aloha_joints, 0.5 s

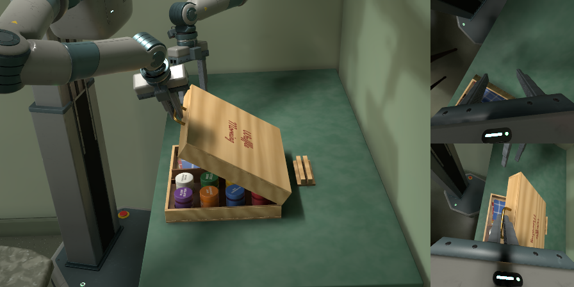R joints 87 81 -109 141 -93 51 -51, 362 -263 1034, 4 49 -87, 96 24 17, 8. L joints 69 24 -110 142 45 -83 91, 318 37 929, 10 -19 -98, 52 84 -11, 80. Torso joints 848. Base. Camera 811 -1515 1751, -23 82 -52, 97 24 -5
[1.201, 0.425, -1.915, 2.478, 0.786, -1.441, 1.588, 0.63, 1.518, 1.416, -1.897, 2.454, -1.621, 0.885, -0.897, 0.06, 0.848, 0.000, 0.000, 0.000]

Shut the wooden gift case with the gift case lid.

[1.202, 0.425, -1.915, 2.477, 0.788, -1.443, 1.589, 0.63, 1.354, 1.467, -1.982, 2.471, -1.865, 0.716, -0.882, 0.05, 0.848, 0.000, 0.000, 0.000]
